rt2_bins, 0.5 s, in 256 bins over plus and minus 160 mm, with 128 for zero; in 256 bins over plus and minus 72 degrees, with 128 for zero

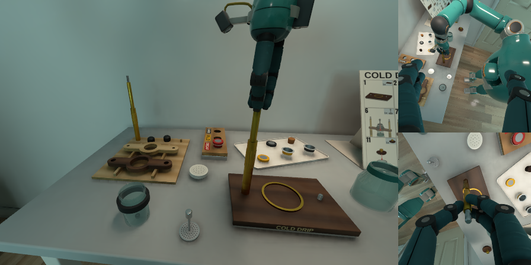R 450 -153 992, 0 1 -100, 82 -57 0, 0, tips 0 -8 145, 12 9 146, -12 7 146. L 380 85 1381, -16 -67 -72, -98 5 17, 126, tips 0 75 145, 12 -74 147, -12 -74 147. Base. Head -9 24. Camera 199 -14 1053, 90 -14 -41, -15 -99 0

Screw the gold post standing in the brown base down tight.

0 130 129 128 128 128 33 250 128 120 130 128 135 129 128 135 129 128 128 128 128 128 128 0 128 128 128 128 128 128 128 128 128 128 128 128 128 128
